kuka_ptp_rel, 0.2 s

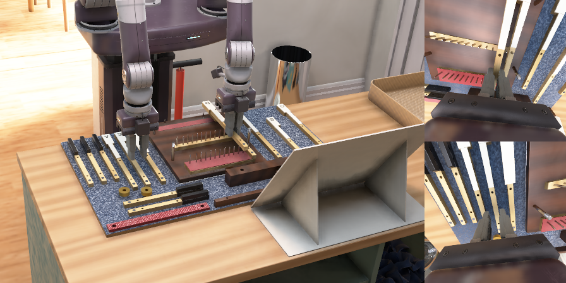R joints 3 39 26 92 0 23 -3, 458 -212 926, 0 0 -100, 0 100 0, 22. L joints -18 40 22 87 0 30 18, 467 55 948, 0 0 -100, 0 100 0, 11. Torso joints 803. Base. Camera 1899 -732 1919, -76 39 -53, 42 91 6

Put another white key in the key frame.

L: PTP_REL {A1 -0.12, A2 0.16, A3 0.17, A4 0.01, A5 0.00, A6 -0.33, A7 0.11}
L: GRIP(0.1)
